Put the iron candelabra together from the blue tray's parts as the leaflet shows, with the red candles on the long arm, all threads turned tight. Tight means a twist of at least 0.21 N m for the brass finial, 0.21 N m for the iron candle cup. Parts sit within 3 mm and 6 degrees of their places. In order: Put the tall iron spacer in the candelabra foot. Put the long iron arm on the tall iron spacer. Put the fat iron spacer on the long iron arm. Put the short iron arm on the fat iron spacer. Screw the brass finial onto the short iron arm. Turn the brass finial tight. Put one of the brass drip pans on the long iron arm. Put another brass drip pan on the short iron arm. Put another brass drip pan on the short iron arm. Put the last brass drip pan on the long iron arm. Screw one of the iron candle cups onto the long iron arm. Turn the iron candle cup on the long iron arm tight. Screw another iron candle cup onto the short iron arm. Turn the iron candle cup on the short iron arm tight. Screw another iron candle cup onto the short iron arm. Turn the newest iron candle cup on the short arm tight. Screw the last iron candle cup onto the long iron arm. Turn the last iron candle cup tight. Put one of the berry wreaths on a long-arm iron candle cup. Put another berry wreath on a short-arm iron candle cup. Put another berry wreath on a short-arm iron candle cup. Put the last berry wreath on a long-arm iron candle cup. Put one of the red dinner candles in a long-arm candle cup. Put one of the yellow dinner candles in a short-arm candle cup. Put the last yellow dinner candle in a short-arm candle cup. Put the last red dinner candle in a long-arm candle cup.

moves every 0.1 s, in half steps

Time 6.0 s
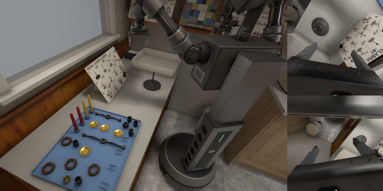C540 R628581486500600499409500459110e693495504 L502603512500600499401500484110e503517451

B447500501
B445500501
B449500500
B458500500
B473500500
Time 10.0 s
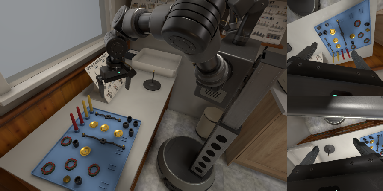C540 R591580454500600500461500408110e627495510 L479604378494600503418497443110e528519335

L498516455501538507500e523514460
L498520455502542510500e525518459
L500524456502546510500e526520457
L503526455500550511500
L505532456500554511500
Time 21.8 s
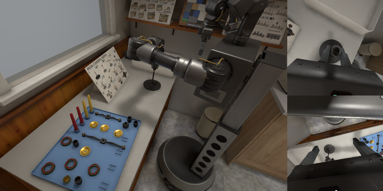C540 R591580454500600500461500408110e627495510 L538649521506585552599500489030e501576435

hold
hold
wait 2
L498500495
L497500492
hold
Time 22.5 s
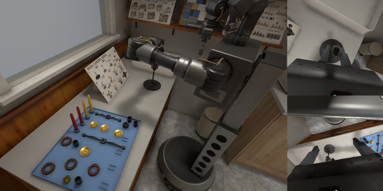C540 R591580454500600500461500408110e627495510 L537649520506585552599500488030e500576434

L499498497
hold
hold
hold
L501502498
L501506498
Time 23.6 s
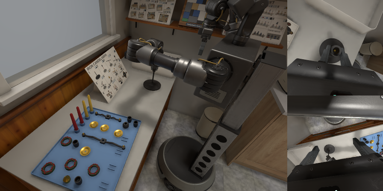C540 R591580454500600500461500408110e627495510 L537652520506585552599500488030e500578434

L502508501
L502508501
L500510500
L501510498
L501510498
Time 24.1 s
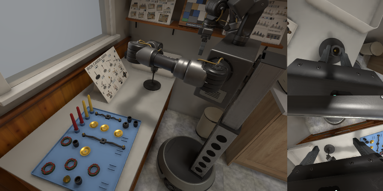C540 R591580454500600500461500408110e627495510 L537655520506585552599500488030e500580434

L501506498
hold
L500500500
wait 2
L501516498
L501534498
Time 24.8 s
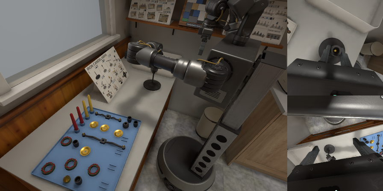C540 R591580454500600500461500408110e627495510 L537657520506585552599500488030e500582434

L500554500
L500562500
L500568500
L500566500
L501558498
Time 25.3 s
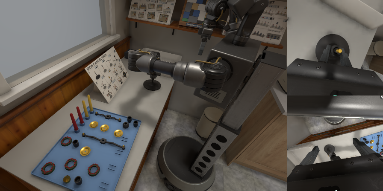C540 R591580454500600500461500408110e627495510 L537674520506585552599500488030e501594434

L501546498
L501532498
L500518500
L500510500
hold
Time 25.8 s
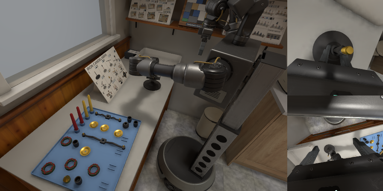C540 R591580454500600500461500408110e627495510 L537682520506585552599500488030e502600434

hold
L501502498500500500514
hold
hold
hold
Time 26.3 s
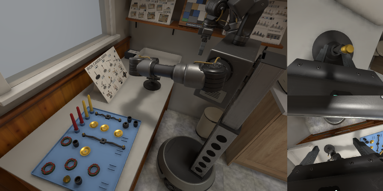C540 R591580454500600500461500408110e627495510 L537682520506585553599500488044e502601434

L499498497
L497494488498498499500
L493488473498494499500
L483486451496490500500
L471488432493484501500e472478459
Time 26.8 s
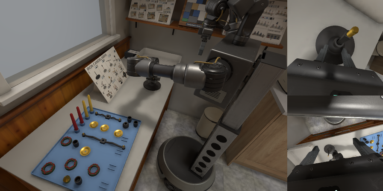C540 R591580454500600500461500408110e627495510 L535680512503586551600500494044e499599430

L458492418491478500500e468476448
L448494406489474500500e468480440
L444498400489474500500e469480433
L443498398489472500500
L441498397487472499500
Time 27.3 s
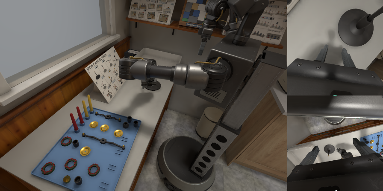C540 R591580454500600500461500408110e627495510 L521679487492590542598500518044e491593414

L441498397488472497500
L442498399488472497500
L443498398488472497500
L443498398489474495500e489476418
L443498398489474495500
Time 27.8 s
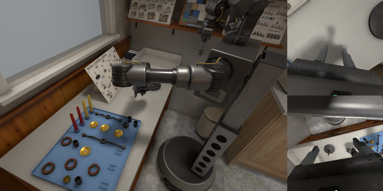C540 R591580454500600500461500408110e627495510 L505678460486594531591500542044e486589392

L441496397489472495500
L445498398489472495500
L445498398490472493500
L445496398490472493500
L444496396490472493500
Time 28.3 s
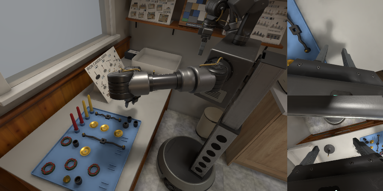C540 R591580454500600500461500408110e627495510 L490677433485597518577500563044e487585368

L445496398490474493500e516484420
L445498398491472491500e519484423
L445496398493472492500e524488427
L448498397493472492500e525492435
L446496397493472492500
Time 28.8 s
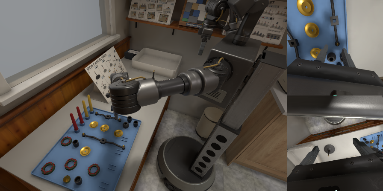C540 R591580454500600500461500408110e627495510 L476676406489599508559500581044e493582348

L447496399493472492500
L447496399493472490500
L448498402493474490500
L449500404495474491500
L456506417497476492500
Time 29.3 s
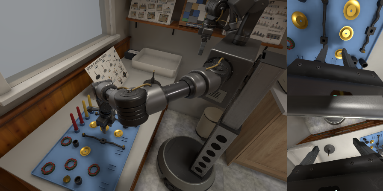C540 R591580454500600500461500408110e627495510 L462676380497600502537499593044e498582336

L464512433496482494500
L477520454495488496500
L488522477497492497500
L496516494
L499510497
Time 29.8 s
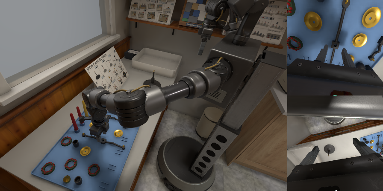C540 R591580454500600500461500408110e627495510 L458681372501600500529500596044e498584336

L500504500
hold
hold
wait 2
L502510501500498500500
L502522501
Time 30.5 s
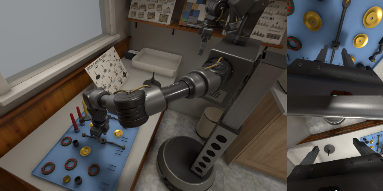C540 R591580454500600500461500408110e627495510 L458682372501600500529500596044e498584337

L502530501
L502532501500498500500
L502530501
L500524500e496502509
L500516500
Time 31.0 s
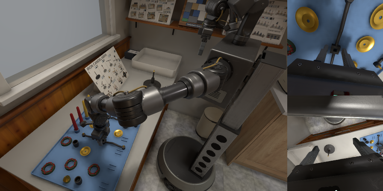C540 R591580454500600500461500408110e627495510 L458690372501600500528500596044e497587339

L500508500
hold
L500502500
L500502500499500502473
hold
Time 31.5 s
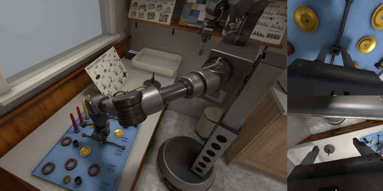C540 R591580454500600500461500408110e627495510 L458691372500600499528500596044e497587339

hold
hold
hold
hold
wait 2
L501484503500502500500
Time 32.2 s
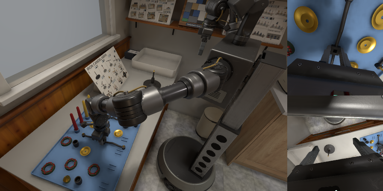C540 R591580454500600500461500408110e627495510 L458691372500600499528500596028e497587339

L505470509500506500500
L514462528500512500500
L527460547500518500500
L540460573500524500500
L546464587501528498500
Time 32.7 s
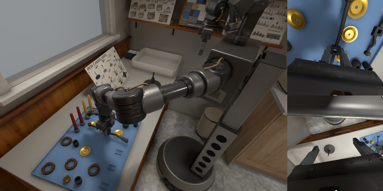C540 R591580454500600500461500408110e627495510 L464681384499600500542500591028e497584339

L551470596501530498500
L552472598500530500500
L553472601500530500500e472482562
L553470601501532498500
L552472598501532498500
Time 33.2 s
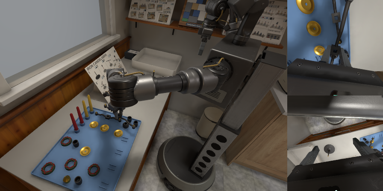C540 R591580454500600500461500408110e627495510 L478674409500600500566500575028e490580354

L552472598500530500500
L554472599500530500500
L553472596500532500500e485478592
L553472596500532500500e490460601
L554470599500530500500e496462606
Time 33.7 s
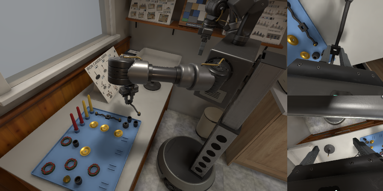C540 R591580454500600500461500408110e627495510 L492667435499600500585500553028e486575377

L553470601501530498500e503472609
L552472598501532498500e509480603
L551472600500532500500e516466606
L553474596500530500500e526460608
L552470598500530500500e529464601
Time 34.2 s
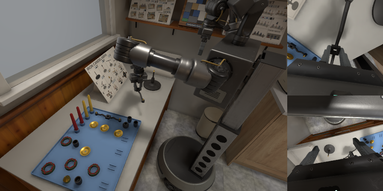C540 R591580454500600500461500408110e627495510 L506660461500600499596500528028e489566406

L552470598500530500500e534476599
L552472598502532501500e540480595
L553472596502532501500e548480594
L553472596500530500500e553482592
L552472598500530500500e557482587
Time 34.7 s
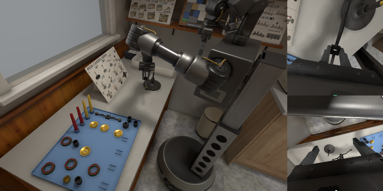C540 R591580454500600500461500408110e627495510 L520653487500600499600500499028e501561432

L552472598503530499500
L554472599502532501500
L551474596500530500500
L549478590500528500500
L542488578502524501500
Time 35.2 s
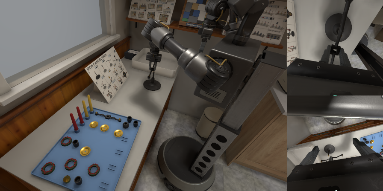C540 R591580454500600500461500408110e627495510 L533647512500600499596500472028e520558453

L535498564502520501500
L521510540502514501500
L510518518502508501500
L502516505
L500510500
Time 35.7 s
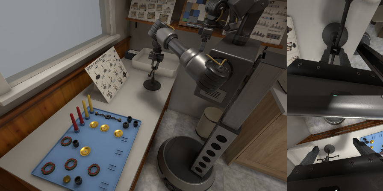C540 R591580454500600500461500408110e627495510 L537651519500600500593500464028e529560461

hold
L501500498
hold
hold
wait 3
L501500498
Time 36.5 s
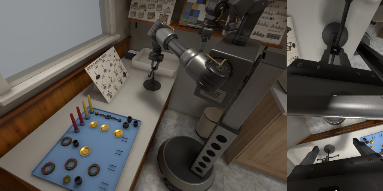C540 R591580454500600500461500408110e627495510 L537651519500600500593500464028e529561461

L501504498
L499506497
L498508499
L500508500
L502508501
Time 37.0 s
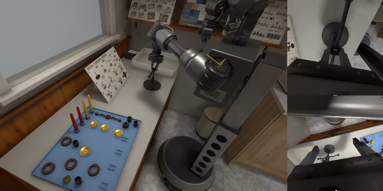C540 R591580454500600500461500408110e627495510 L537654519500600500593500464028e529562461

L500508500
L500508500
L500508500
L501508498
L501508498
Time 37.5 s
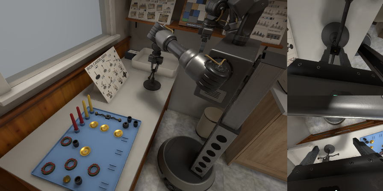C540 R591580454500600500461500408110e627495510 L537656519500600500593500464028e529564462

L500508500
L502508501
L502508501
hold
hold
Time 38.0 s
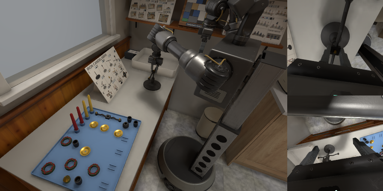C540 R591580454500600500461500408110e627495510 L537658519500600500593500464028e529566462

L500498500
hold
L500500500
L500510500
L500524500
L500538500
L500544500
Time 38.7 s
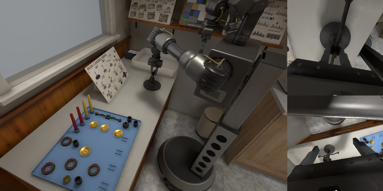C540 R591580454500600500461500408110e627495510 L537664519500600500593500464028e529569463

L500540500
L500534500
L500522500
L500514500
L500506500
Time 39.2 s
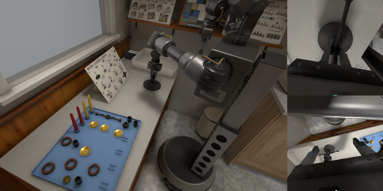C540 R591580454500600500461500408110e627495510 L537672519500600500593500464028e529575464

hold
L500500500
hold
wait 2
L500500500500500500515
hold
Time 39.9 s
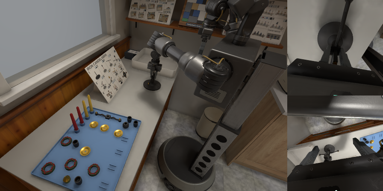C540 R591580454500600500461500408110e627495510 L537672519500600500593500464028e529576464

hold
hold
hold
hold
L501492498
L500480496
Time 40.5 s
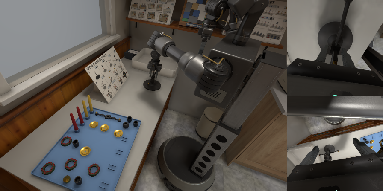C540 R591580454500600500461500408110e627495510 L537671519500600500593500464043e529575463

L493472481501500498500
L484474462
L474480440503500499500
L466488419505500498500
L461494406506500496500
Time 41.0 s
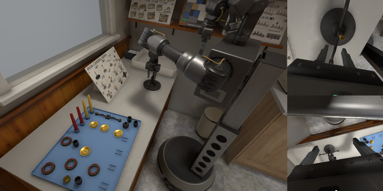C540 R591580454500600500461500408110e627495510 L531666504501600503593500464043e516569453

L458498398506500496500e419484407
L460502399505500498511
L460502399503500497500
L458500398503500497500
L457500397505500498500
